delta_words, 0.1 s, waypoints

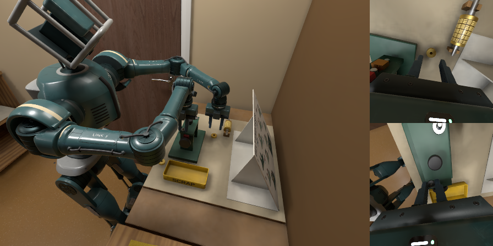R 3 551 651, -1 100 0, 96 1 -26, 18. L 166 624 755, 1 100 1, 97 0 -26, 42. Base. Camera 715, 1 63 78, 100 -2 0

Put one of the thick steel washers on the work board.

R up 12 ccw 1 close 8 L right 0 tipaway 0 B499500500
